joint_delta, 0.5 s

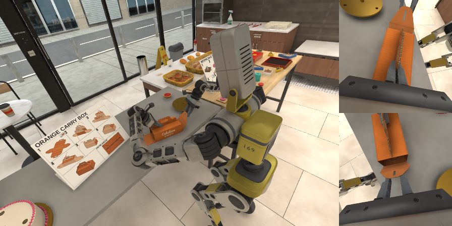R joints 60 43 -57 123 -103 79 1, 397 -61 91, 19 50 -85, 94 -35 0, 24. L joints 63 38 -53 83 -75 93 -69, 467 124 83, -22 -61 -76, -94 35 0, 3. Torso joints 318. Base. Camera -196 607 781, 60 -53 -60, -71 -70 -10

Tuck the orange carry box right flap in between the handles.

R556377471417472529540500 L499500499500499499501501 B500500500
